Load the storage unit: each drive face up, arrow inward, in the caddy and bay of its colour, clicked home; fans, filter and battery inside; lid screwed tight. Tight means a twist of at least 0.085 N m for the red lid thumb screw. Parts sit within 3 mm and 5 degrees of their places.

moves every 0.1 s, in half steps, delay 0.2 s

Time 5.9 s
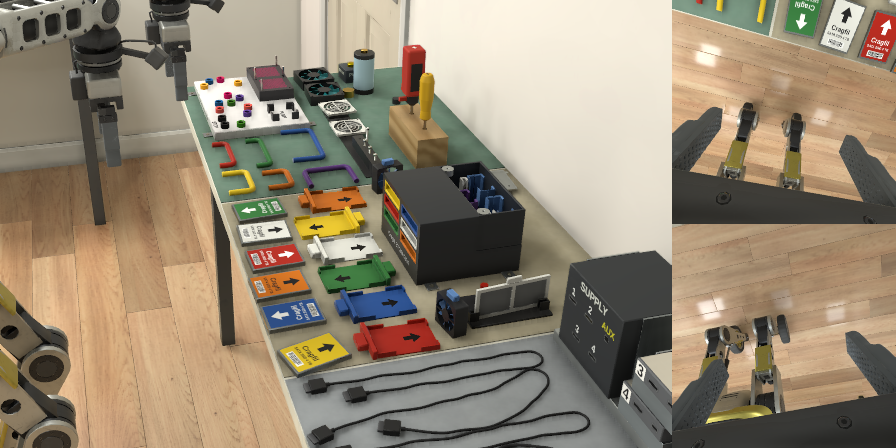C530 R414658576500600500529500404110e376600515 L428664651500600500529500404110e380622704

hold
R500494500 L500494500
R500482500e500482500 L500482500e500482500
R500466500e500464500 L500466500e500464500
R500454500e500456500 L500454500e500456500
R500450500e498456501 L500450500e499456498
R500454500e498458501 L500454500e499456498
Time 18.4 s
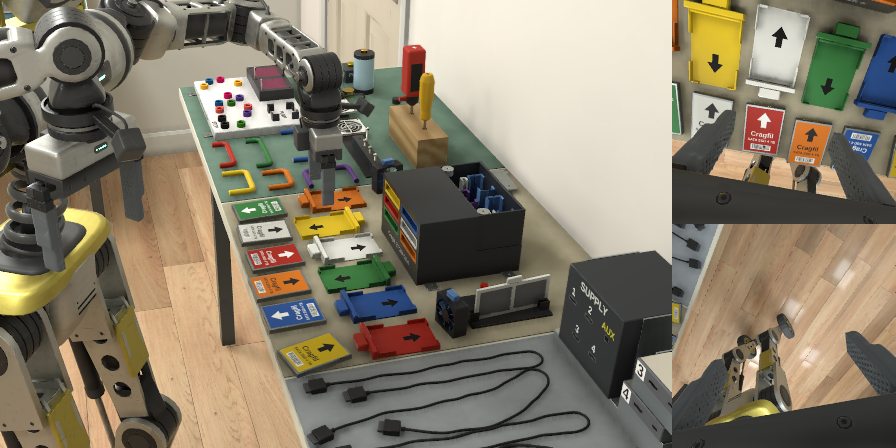C530 R436633466500600500449501414110e368593448 L493698618500600500525500403087e455640679

L446538575500496500495
L447536577501496502500
L447536577501496502500
L446536575500496500500
L448536575500496500496
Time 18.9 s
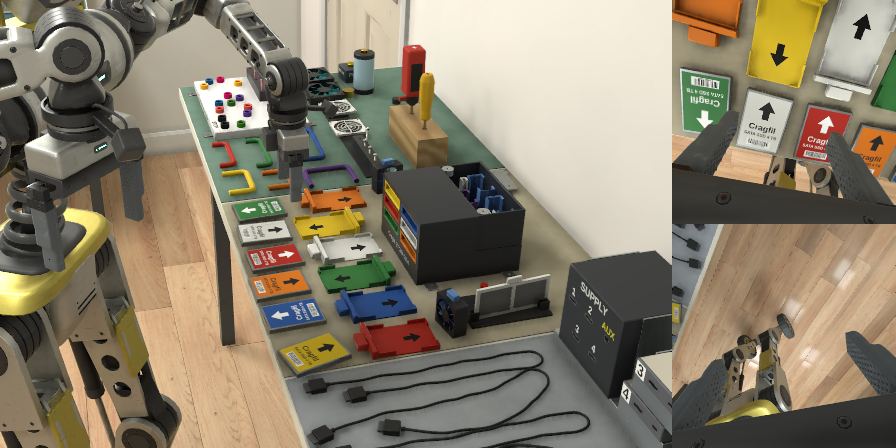C530 R436633466500600500449501414110e368593448 L478708638500600500529500404082e435628691

L451542572500496500500
L457548562
L473548539
L488542518
L497526505
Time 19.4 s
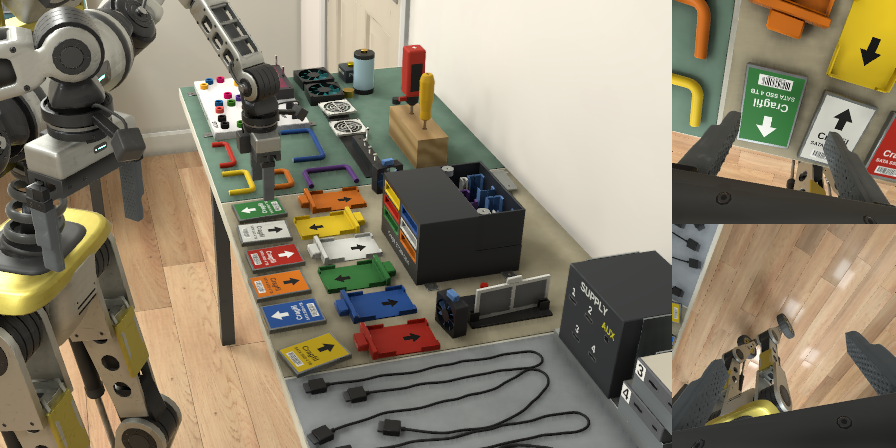C530 R436633466500600500449501414110e368593448 L464719657500600500532500405078e423617693

hold
hold
hold
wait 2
L502500499
hold
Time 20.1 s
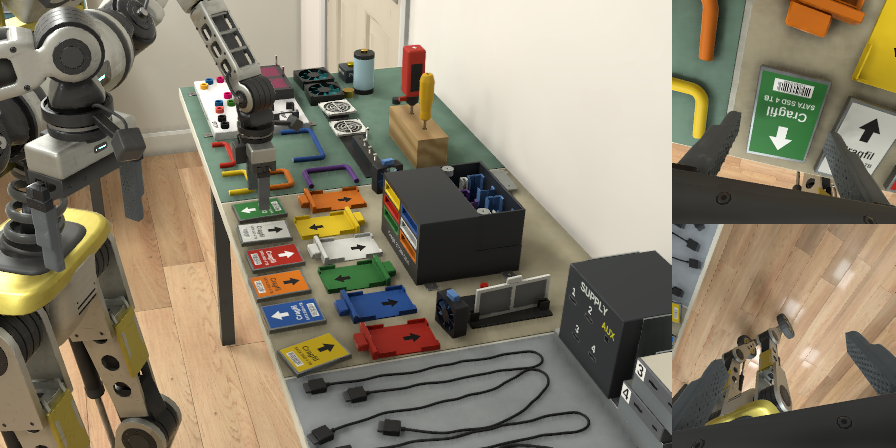C530 R436633466500600500449501414110e368593448 L463725660500600500532500405078e425618693

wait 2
L499514498500498500500
L499526498
L499530498
L500528500
L500520500
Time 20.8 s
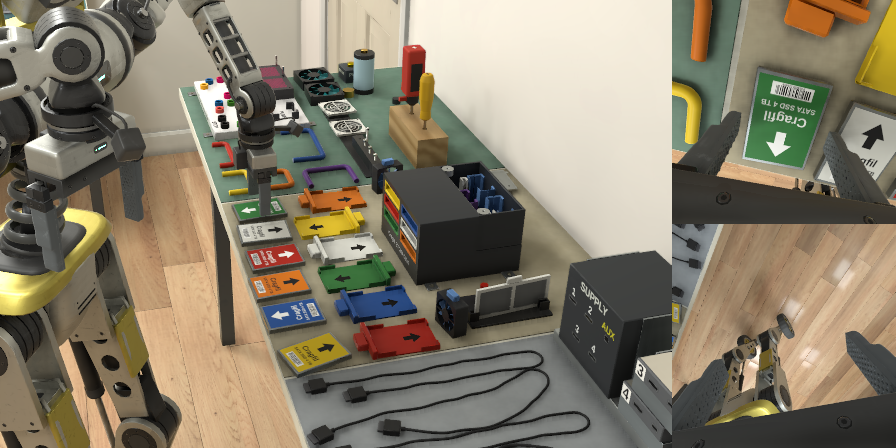C530 R436633466500600500449500414110e368593448 L463729659500600500533500405078e427620693

L500512500
hold
hold
L500500500500500500478
hold
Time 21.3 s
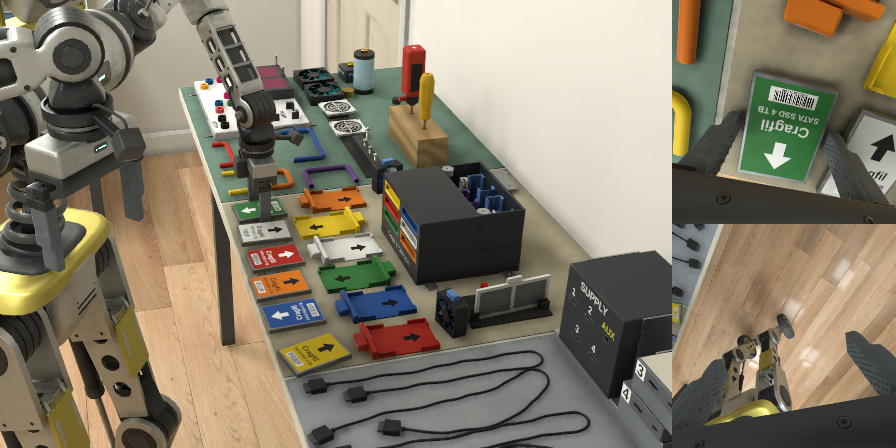C530 R436633466500600500449501414110e368593448 L463733659500600500533500405078e429623692

hold
hold
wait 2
L500480500
L501458498
L516444481
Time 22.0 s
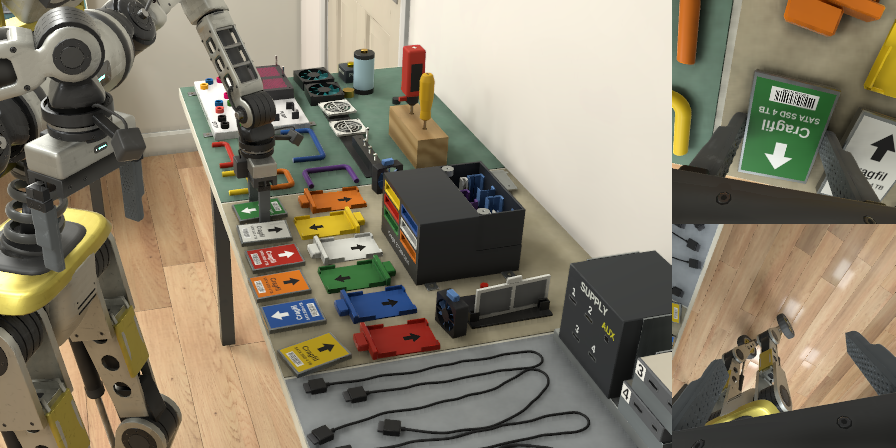C530 R436633466500600500449500414110e368593448 L463732659500600500533500405068e429623692

L530444460
L545464440500502500500
L558488424
L562500418500502500500
L562500418500502500500
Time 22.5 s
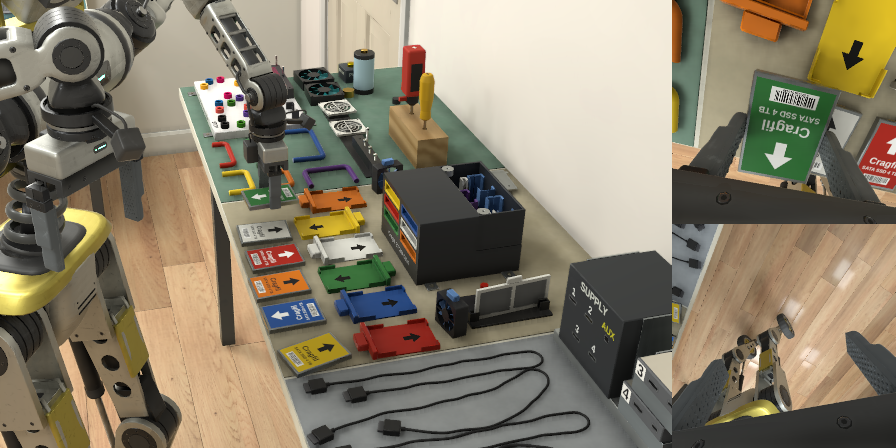C530 R436633466500600500449501414110e368593448 L470721649500600500532500405068e428622692

L562500418500502500500e573564463
L562500418500502500500e575554456
L562500418499504498500
L560500419
L560500419
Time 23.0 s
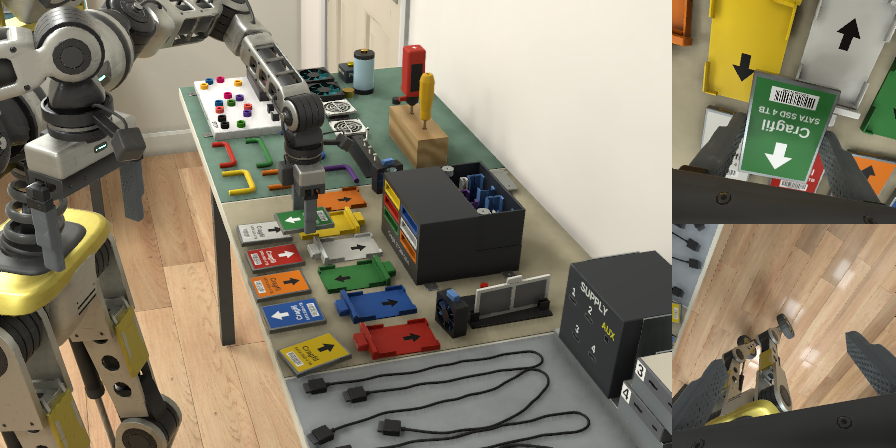C530 R436633466500600500449500414110e368593448 L488721627499600500530500405068e447640684

L562500418500502500500
L561504421
L555510429499502498500
L535524453499502498500
L515534479
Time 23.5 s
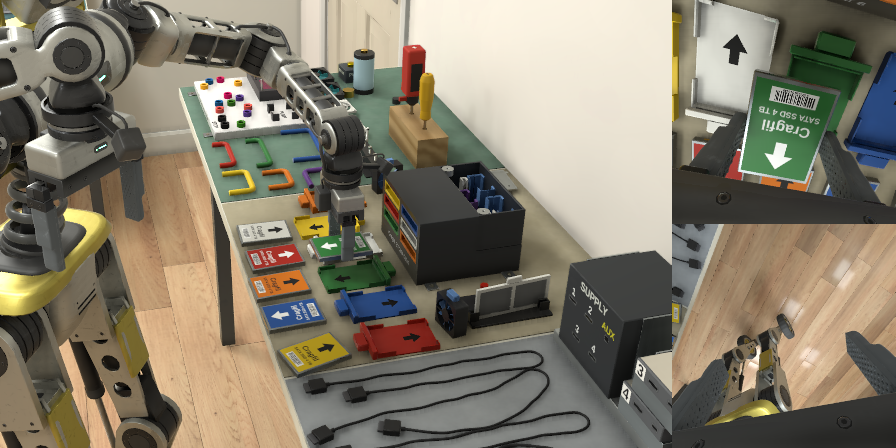C530 R436633466500600500449500414110e368593448 L504722605499600500528500404068e465651667

L503526495
hold
L500500500
hold
L501502502
L499510502
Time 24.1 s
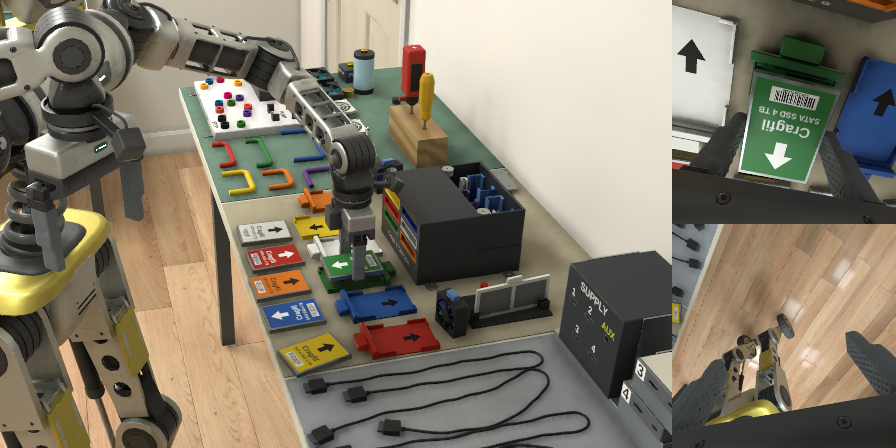C530 R436633466500600500449500414110e368593448 L508727601500600500527500404068e469655659

L499516502
L500518500
L500516500
L500514500
L500512500
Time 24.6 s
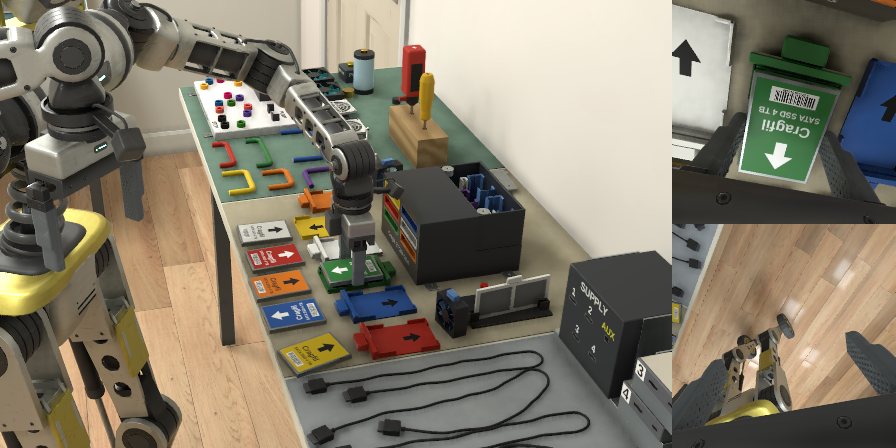C530 R436633466500600500449501414110e368593448 L508730601500600500527500404068e469656659

hold
L500502500
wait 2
L500502500501500502510
L500502500501500502506
L500500500500500500500
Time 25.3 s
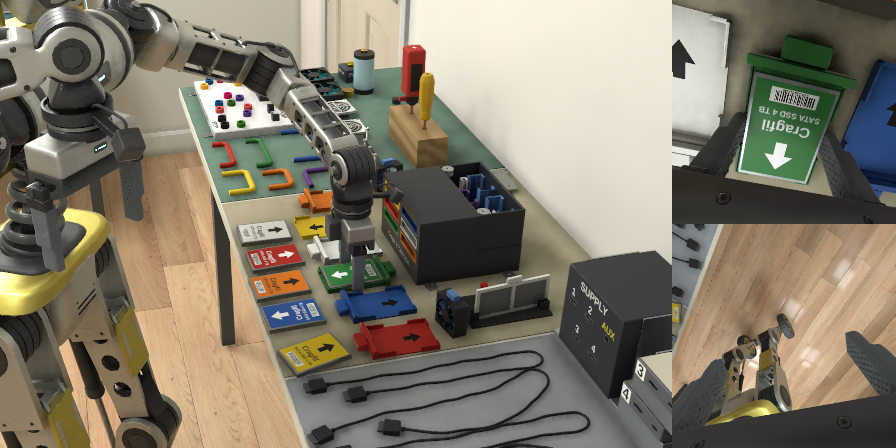C530 R436633466500600500449501414110e368593448 L508732601500600500527500404068e469657658

hold
L500488500500500500497
L500468500
L484452496500500500503
L456444490500498500500
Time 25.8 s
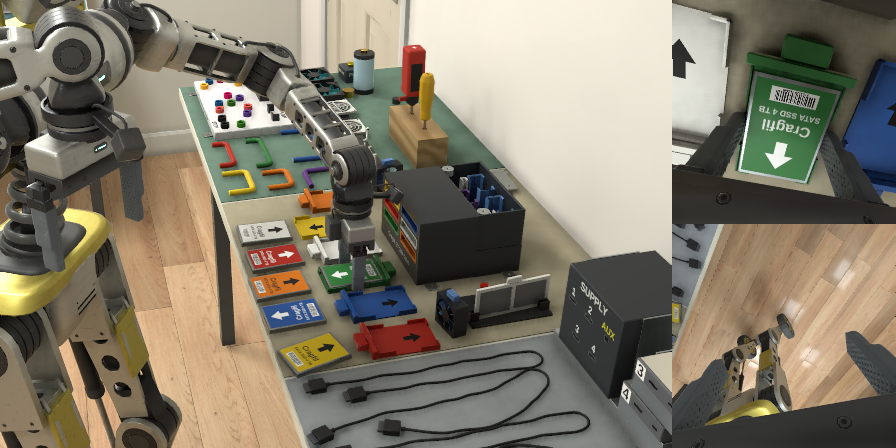C530 R436633466500600500449501414110e368593448 L508732601500600500527500404071e469657658

L426454481
L406474476500498500500
L398496477500496500503
L400506476
L420518481501498502500
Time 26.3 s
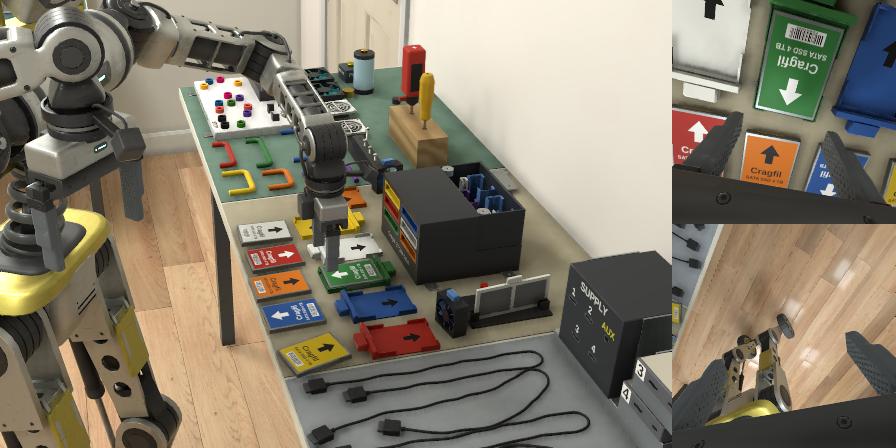C530 R436633466500600500449501414110e368593448 L493720597500600500528500404074e467653663

L455534488
L482536495
hold
L500504500
hold
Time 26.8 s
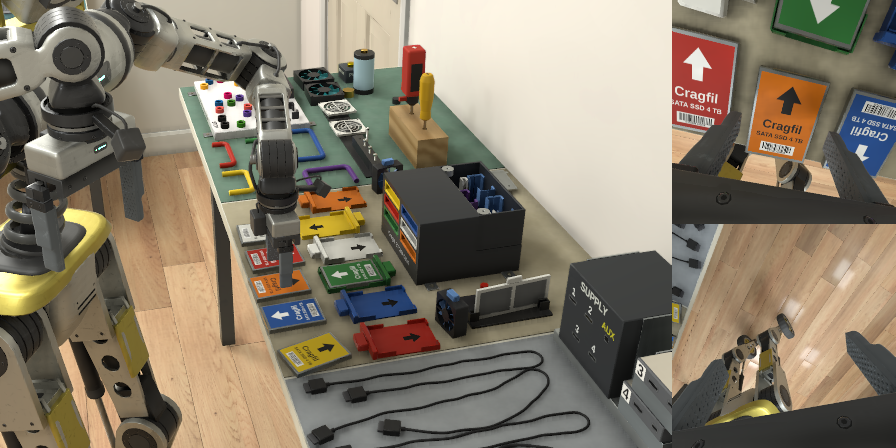C530 R436633466500600500449500414110e368593448 L476726593500600500530500405077e464658663

hold
L500512500
L500522500499500498500
L500526500
L500524500
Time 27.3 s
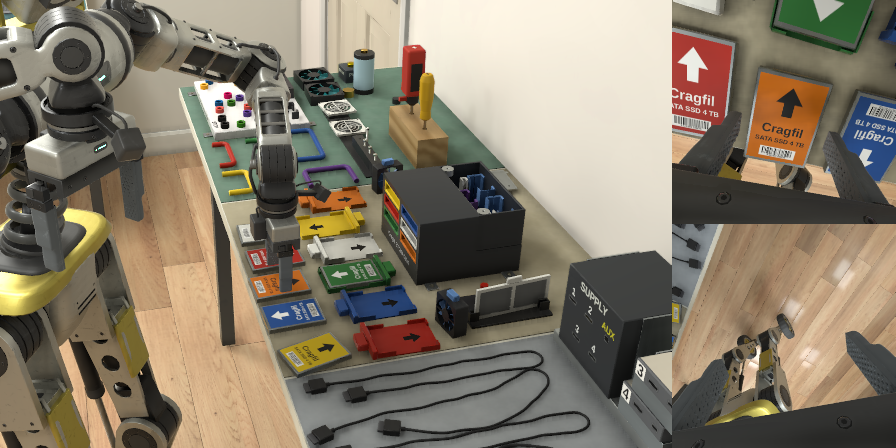C530 R436633466500600500449500414110e368593448 L476729593500600500530500405077e464659663

L500518500
L500510500
hold
hold
L502500499500500500479
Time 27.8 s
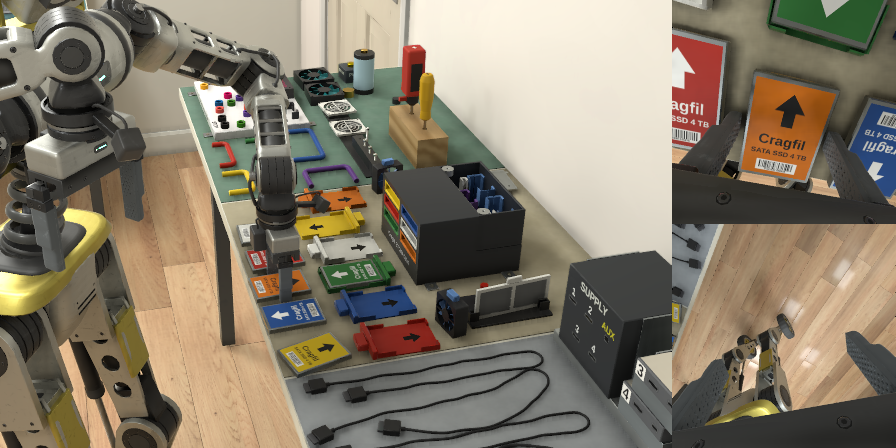C530 R436633466500600500449501414110e368593448 L476733593500600500530500405077e464661662

hold
hold
L500500500
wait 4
L498500501
hold
hold
hold
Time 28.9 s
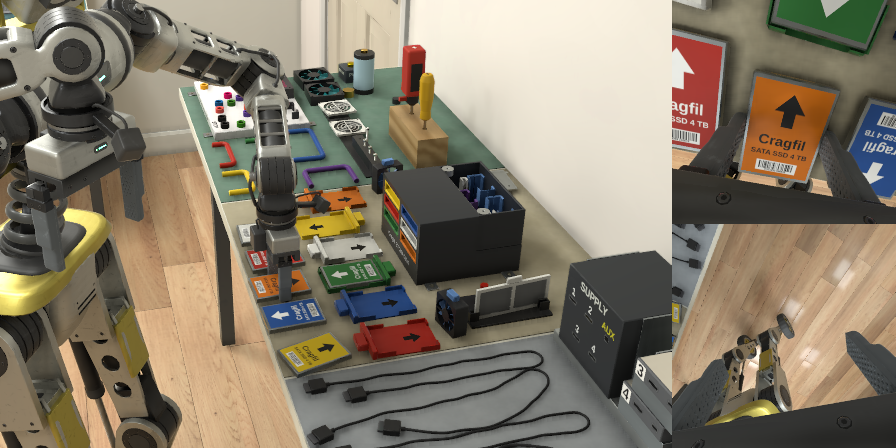C530 R436633466500600500449501414110e368593448 L476733593500600500530500405068e464661662

L501478502
L502456506
L511444530
L519446561
L528466586498502501500
L532490599
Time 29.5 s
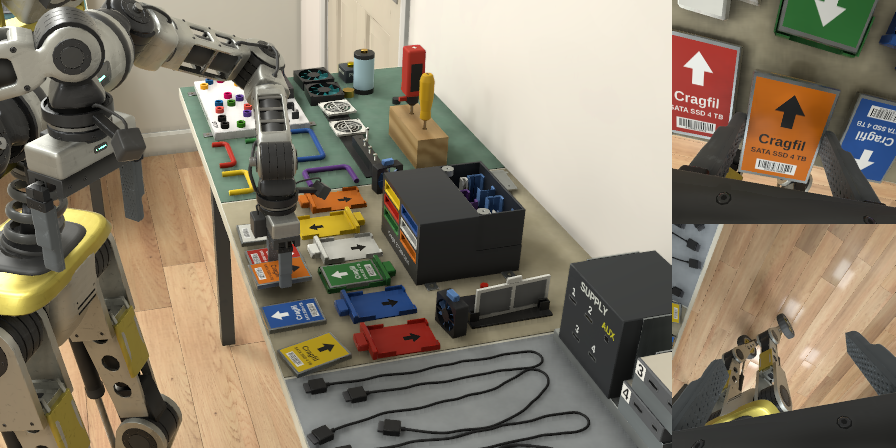C530 R436633466500600500449501414110e368593448 L477725596500600500530500405068e463657666

L535500604500502500500
L535500604502502499500
L533500605502504499500
L534500607
L536500606500502500500
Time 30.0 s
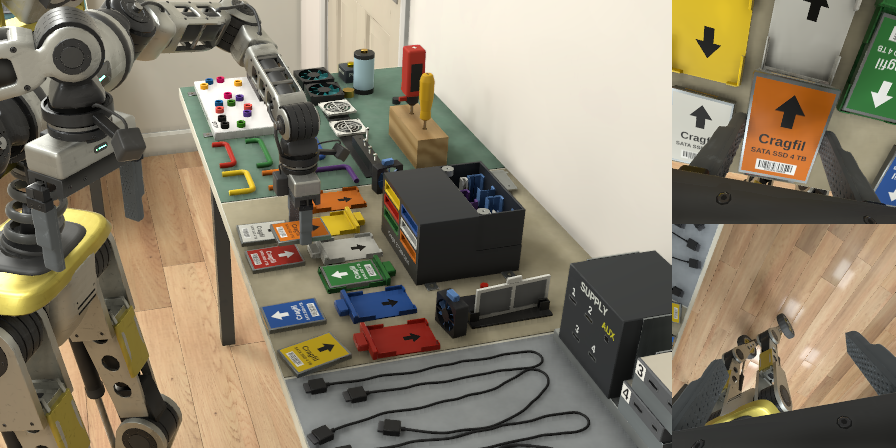C530 R436633466500600500449501414110e368593448 L485721622500600499529499404068e451643682

L536500606500502500500
L533500605
L533500605502504499500
L535504602
L531508597
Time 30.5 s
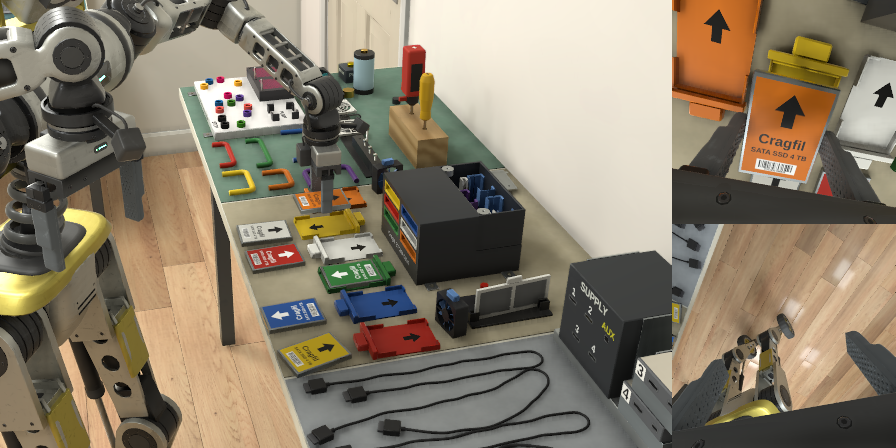C530 R436633466500600500449501414110e368593448 L495721651500600499527499404068e441634688

L520524565500502500500
L511536532
L503528510
hold
L499500498
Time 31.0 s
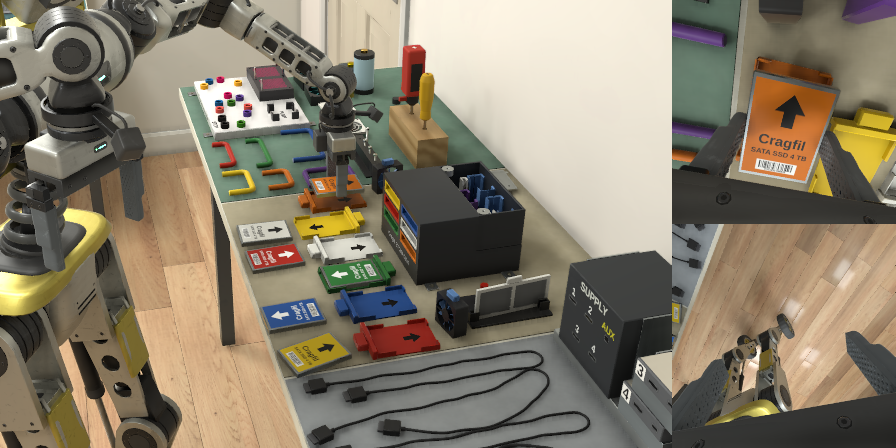C530 R436633466500600500449501414110e368593448 L501726672500600499524499403068e441635688

hold
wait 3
L501498498
hold
hold
L500500500
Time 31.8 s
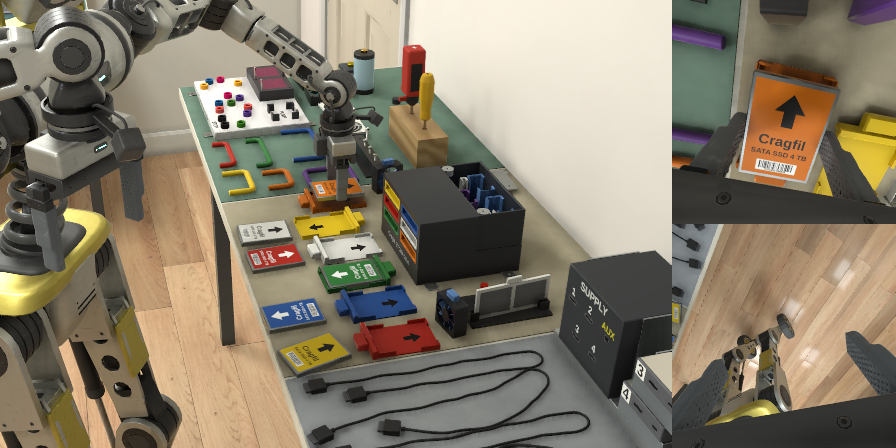C530 R436633466500600500449500414110e368593448 L501727672500600500524500403068e441635688

hold
L500506500
L500514500500502500500
L501518502
L501516502
L500514500
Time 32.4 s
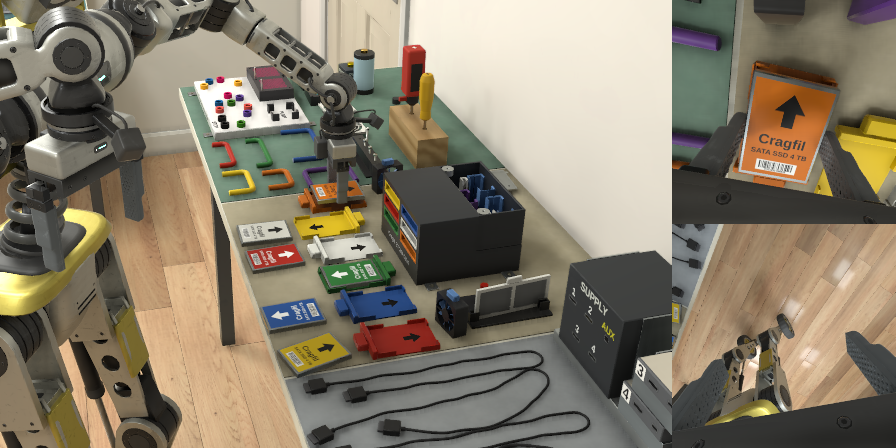C530 R436633466500600500449500414110e368593448 L502729672500600500524500403068e442636688

L500514500
L500510500
hold
hold
L500502500500500500510
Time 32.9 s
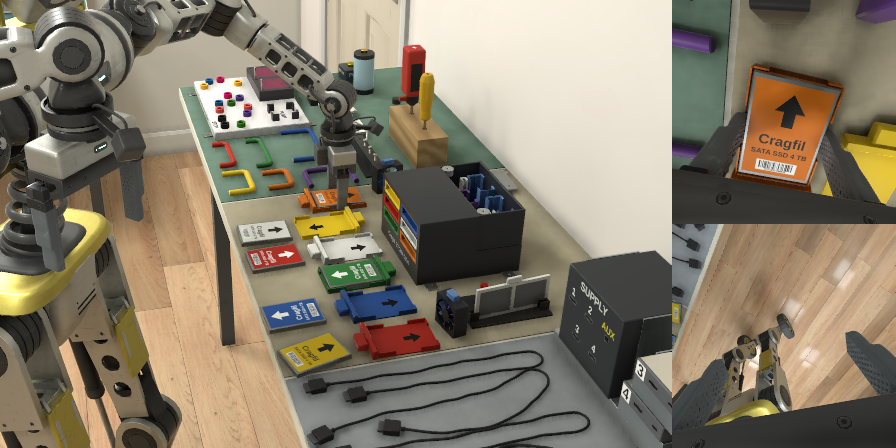C530 R436633466500600500449501414110e368593448 L502732672500600500524500403068e443638687

L500502500500500500506
hold
hold
L500492500
L500476500
L491456498501500496495
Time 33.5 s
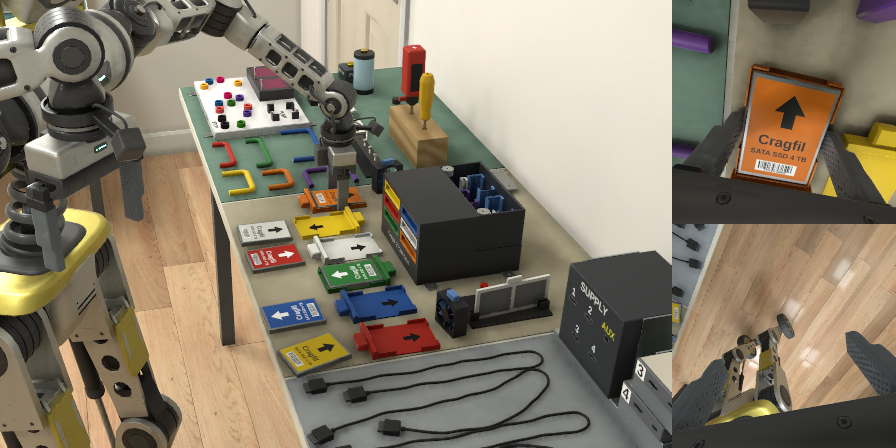C530 R436633466500600500449501414110e368593448 L502732672500600500523500403074e443638687

L478444494503500489500
L456450491505500480490
L436470487507500471500
L427490483507500467491
L431506482508500469500e452460507
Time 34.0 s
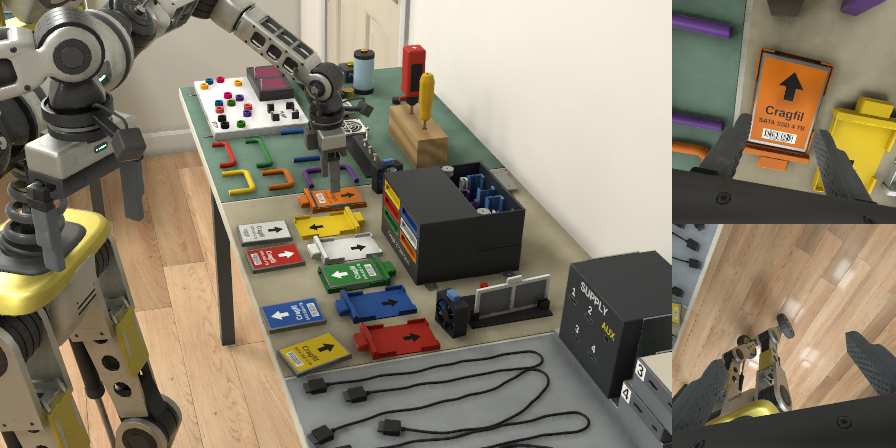C530 R436633466500600500449500414110e368593448 L497722671509600502523500403059e435629691

L450518483505500474500
L478526489502500485500
L498528499500500494500
hold
hold
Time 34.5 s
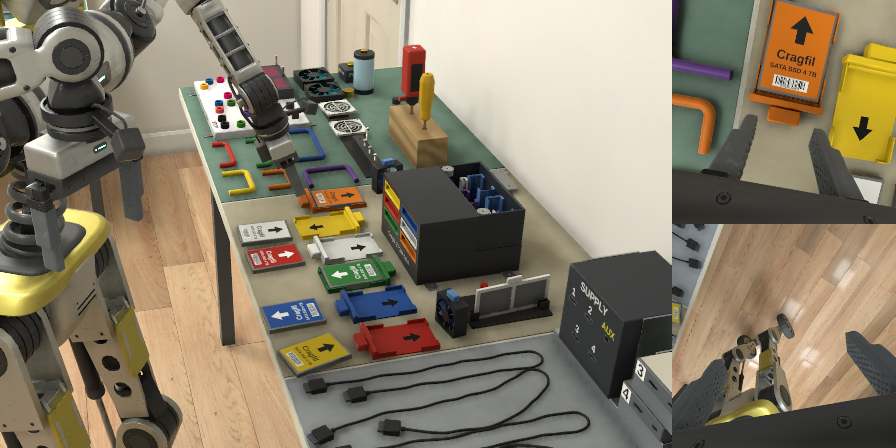C530 R436633466500600500449501414110e368593448 L482723667533594508523500403050e424620693

hold
hold
hold
L501502502
hold
L501500502
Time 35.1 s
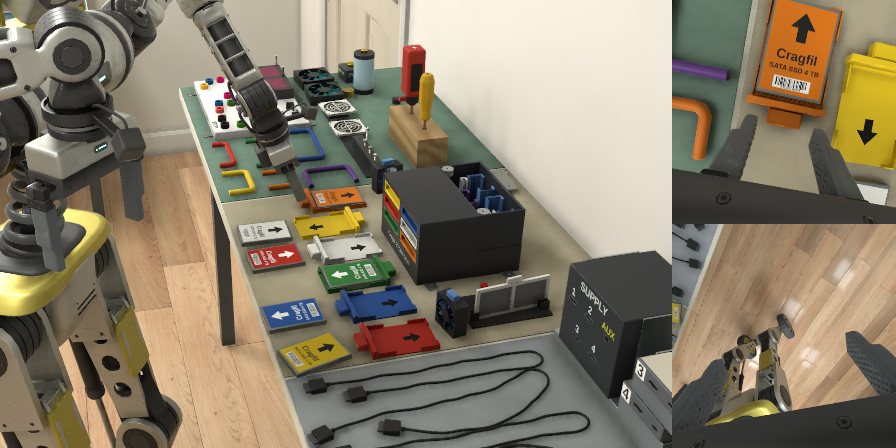C530 R436633466500600500449500414110e368593448 L482725667534594508524500403050e425621693

hold
hold
L502512499
L506522500501498502500
L508526500
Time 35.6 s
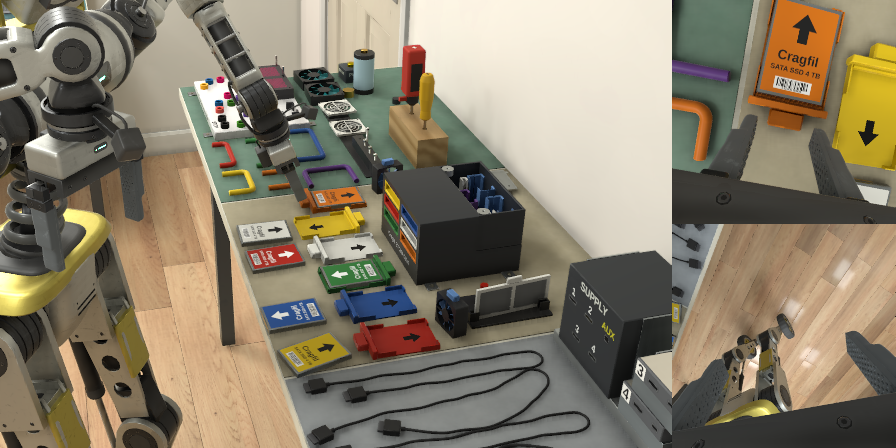C530 R436633466500600500449501414110e368593448 L483726667534594508524500403050e425621693

L508522500
L504516501
L502508501
L502504499
hold
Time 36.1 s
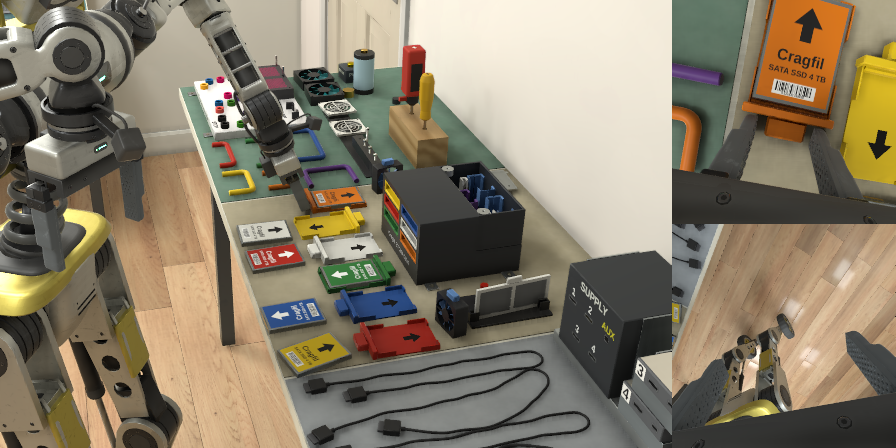C530 R436633466500600500449501414110e368593448 L484731668533594509524500403050e429625692

hold
L500500500500500500473
hold
hold
hold
hold
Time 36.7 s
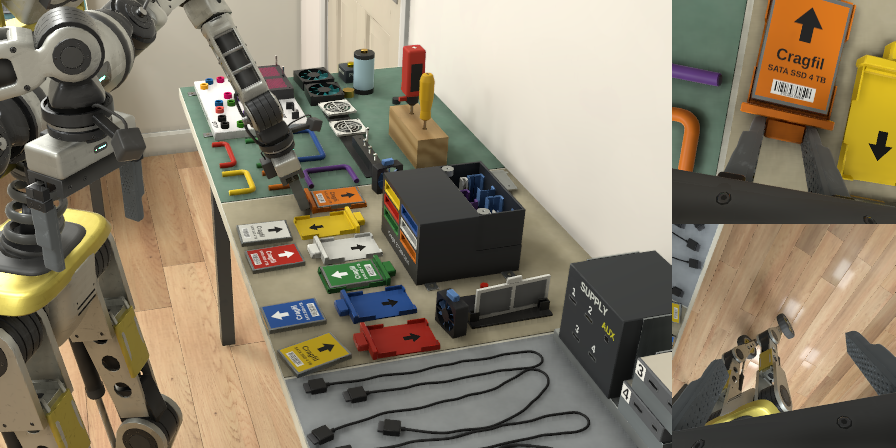C530 R436633466500600500449501414110e368593448 L484732667533594509524500403034e430625692

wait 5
L499478498
L499458490
L504462453
L506478415
L508488396
L509492392499498498500
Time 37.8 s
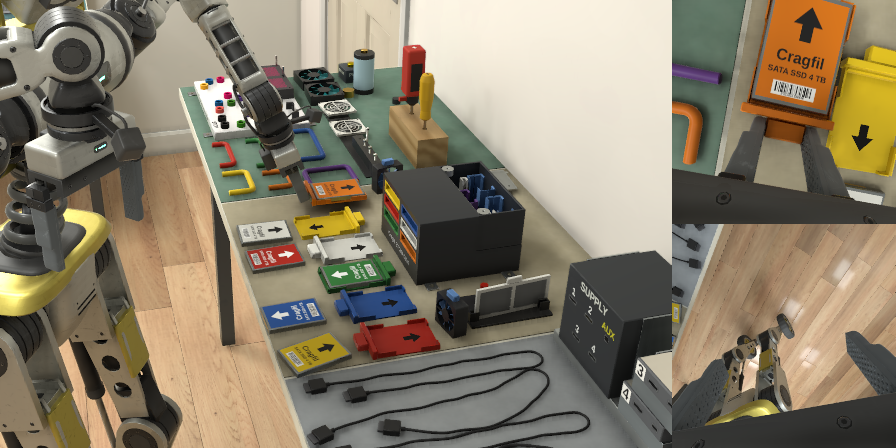C530 R436633466500600500449501414110e368593448 L484726663533594508524500403034e428623693

L509494392
L511492391e569558464
L514492392
L518492393500500500500
L520494393
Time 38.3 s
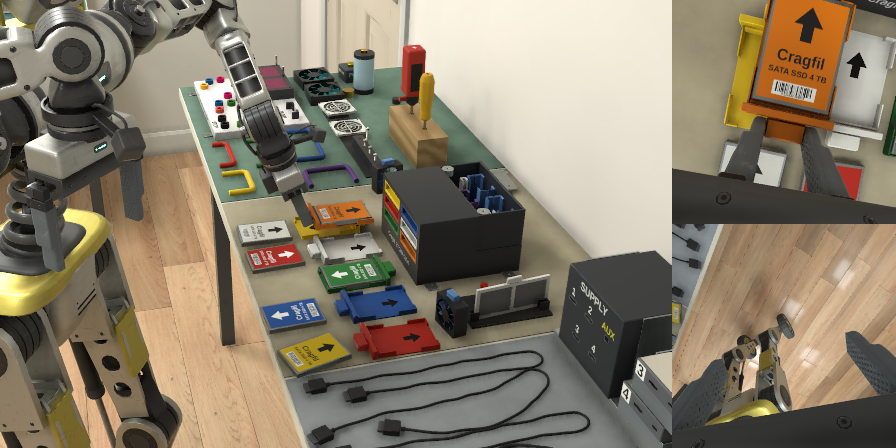C530 R436633466500600500449500414110e368593448 L487723634533594509526500403034e442638687

L522492394500498500500
L527492397
L532494408
L539496448
L544496486498500499500
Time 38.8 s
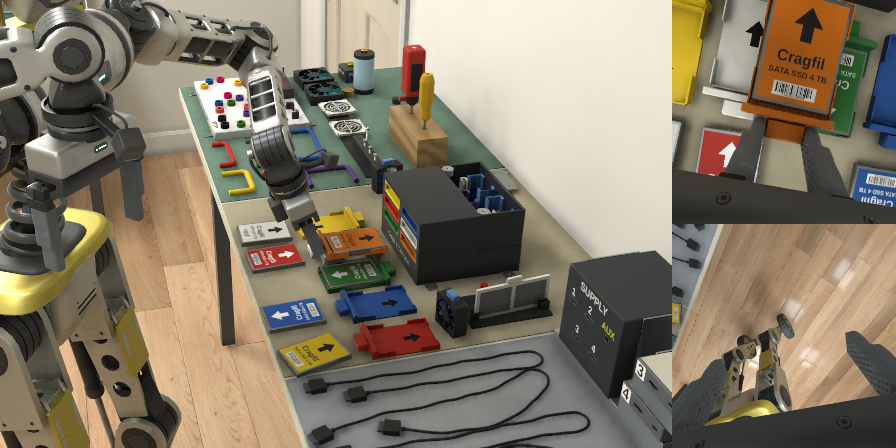C530 R436633466500600500449500414110e368593448 L493721605532594510527501404034e462653669

L528498505
hold
hold
L500500500
hold
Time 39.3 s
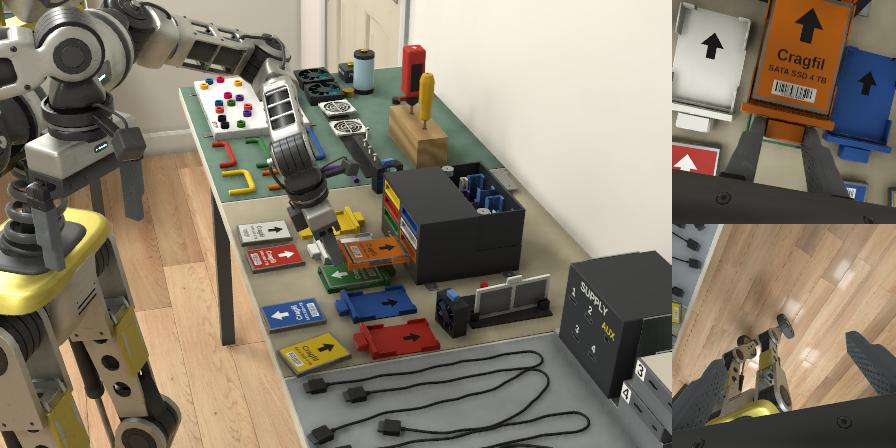C530 R436633466500600500449500414110e368593448 L501721599532594509527500404034e467654663

L505500503502498499500
L511500503
L516500504
L521500507
L536498511
L554498516
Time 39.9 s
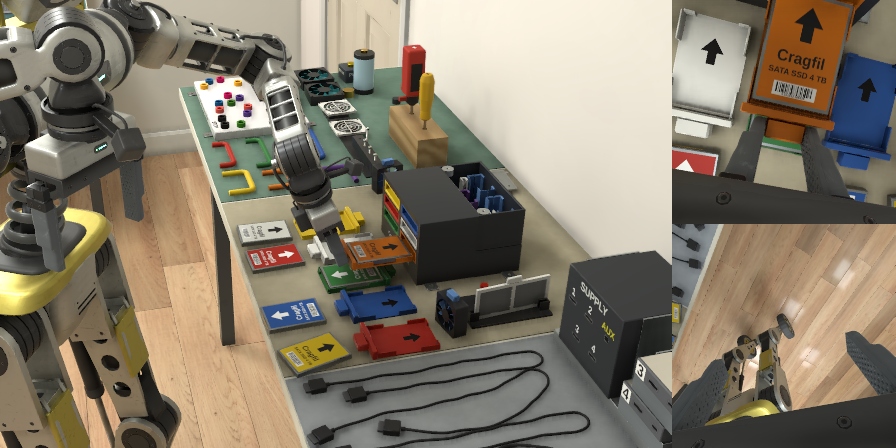C530 R436633466500600500449501414110e368593448 L503721600532594510528500404034e467654662

L569500518
L578500520
L574500519
L561500518
L546498514
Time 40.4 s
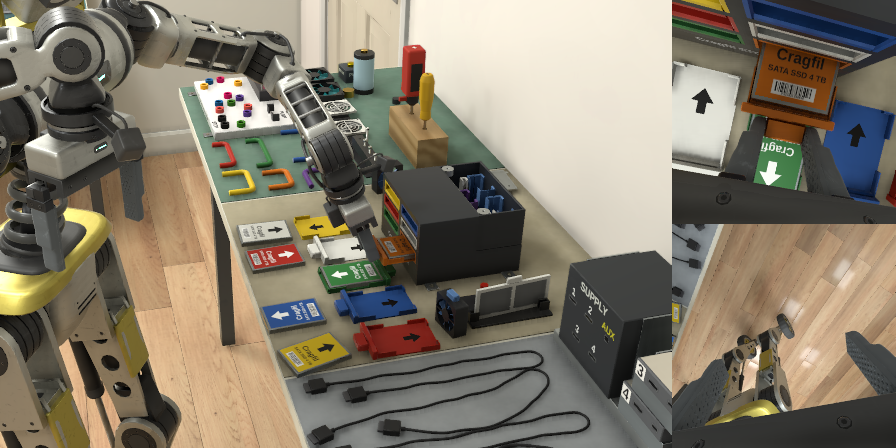C530 R436633466500600500449501414110e368593448 L518721604532594510528500404034e469653661

L531498508
L525498508
L529500508
L529500508
hold
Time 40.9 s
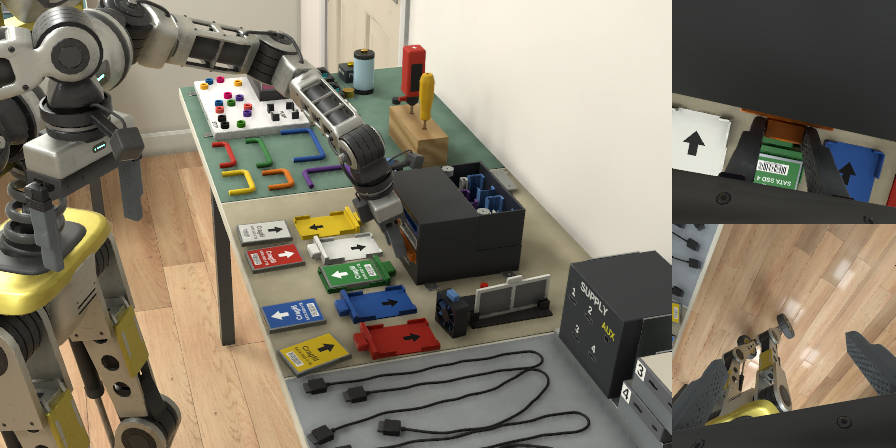C530 R435633466501600500449501414110e368593448 L528721607531595509527500404034e471652659

hold
L521500507
L512500505
L502500501
L496500499
